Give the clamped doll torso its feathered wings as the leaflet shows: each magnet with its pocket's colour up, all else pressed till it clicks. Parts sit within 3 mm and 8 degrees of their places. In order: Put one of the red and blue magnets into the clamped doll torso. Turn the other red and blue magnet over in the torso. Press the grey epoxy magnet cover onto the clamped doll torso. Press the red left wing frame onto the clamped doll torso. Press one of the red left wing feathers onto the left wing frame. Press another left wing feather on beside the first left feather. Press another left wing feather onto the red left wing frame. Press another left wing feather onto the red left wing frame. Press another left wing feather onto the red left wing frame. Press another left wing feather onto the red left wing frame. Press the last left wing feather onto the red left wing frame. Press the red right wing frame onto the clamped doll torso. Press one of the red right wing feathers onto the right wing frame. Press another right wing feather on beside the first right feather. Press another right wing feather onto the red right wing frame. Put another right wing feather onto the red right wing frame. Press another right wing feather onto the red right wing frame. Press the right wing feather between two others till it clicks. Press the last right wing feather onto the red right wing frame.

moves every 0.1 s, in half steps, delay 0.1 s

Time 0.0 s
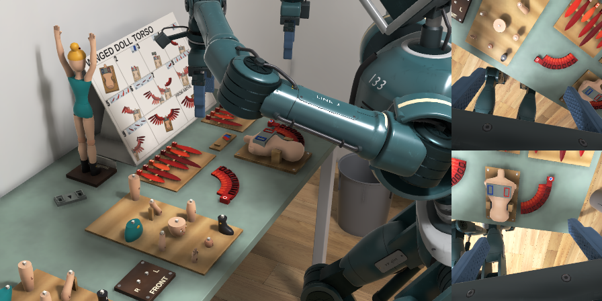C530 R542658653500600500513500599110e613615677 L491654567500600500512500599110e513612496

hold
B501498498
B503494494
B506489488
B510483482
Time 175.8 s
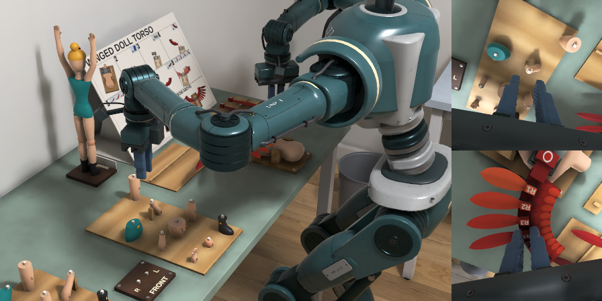C530 R536706663501600500403501477010e577643726 L459693557500600500527500596022e504638497

hold
R500508500
R500502500
R500498500
R500496500
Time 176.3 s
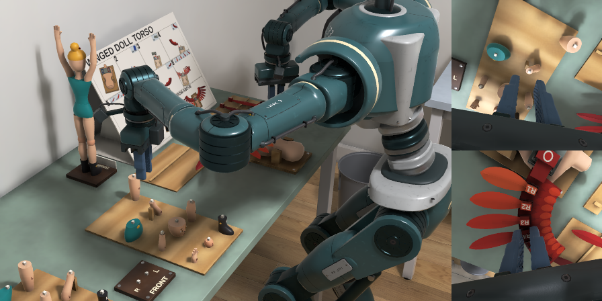C530 R536706663501600500403501477010e577643726 L459693557500600500527500596022e504638497

hold
hold
R500496500498500500515
hold
hold
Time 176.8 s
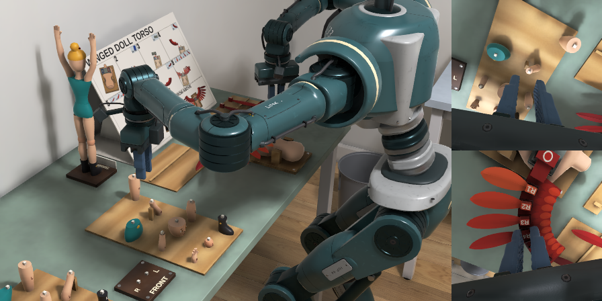C530 R536705663501600499403501478016e577643726 L459693558500600500527500596022e504638497

hold
hold
hold
R500494500
R498480502
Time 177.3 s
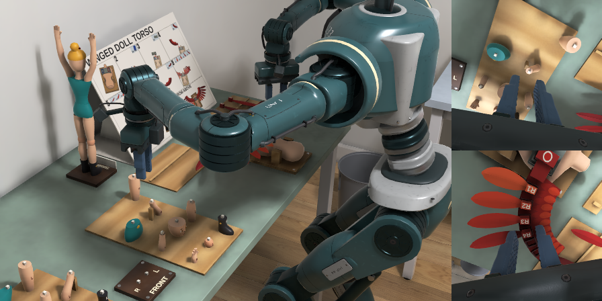C530 R536705663501600499403501477025e577642726 L459693558500600500527500596022e504638497

R495474507500502500500
R490482515500506500500
R483492526500512500500
R477498535500516500500
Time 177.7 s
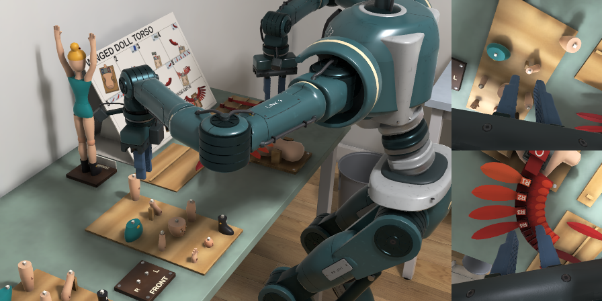C530 R535701666501600499402501481025e578640727 L459693557500600500527500596022e504638497

R468502547502520500500
R463504555502524500500
R456504564500528500500e515496506
R449502573500532502500e508492503
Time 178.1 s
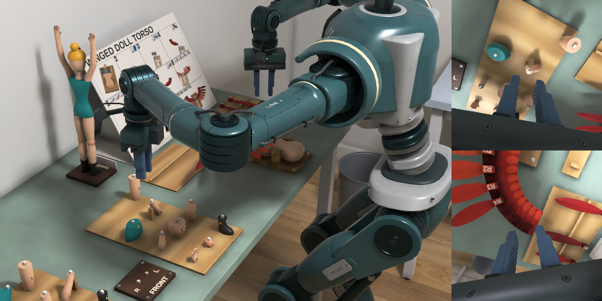C530 R527701677501600499400501498025e582640728 L459693557500600500527500596022e504638497

R446504578500534502500
R446504580500536500500
R448506576502534500500
R453512569502530502500
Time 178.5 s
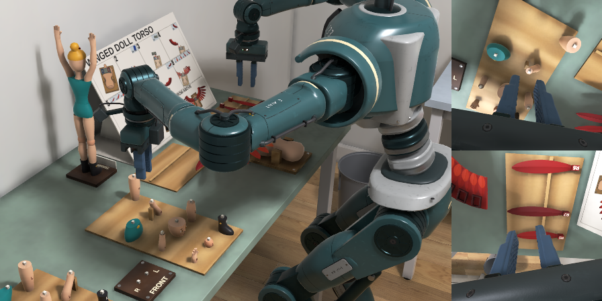C530 R516702695501600499403501524025e583640728 L459693558500600500527500596022e504638497

R459526558502526502500
R466542549502522502500
R473552538500516502500
R480552529500512500500e487518492
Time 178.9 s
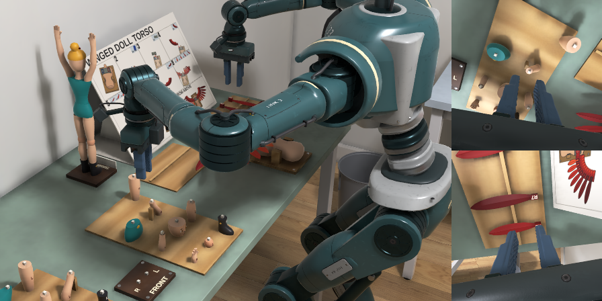C530 R507709708500600500409500542025e579643727 L459693557500600500527500596022e504638497

R486546518500508500500e485512492
R493536509
R498524502502502502500
hold
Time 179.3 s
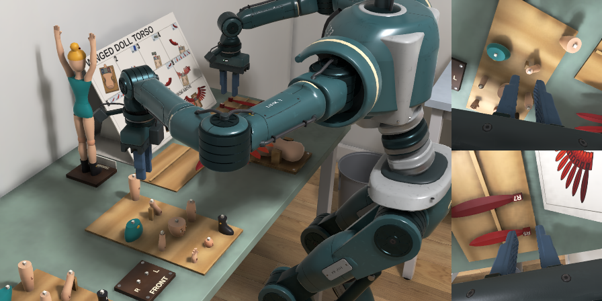C530 R505718711501600500412501547025e577646725 L459693557500600500527500596022e504638497

hold
R500500500
hold
R502504502
R505508505498500500500
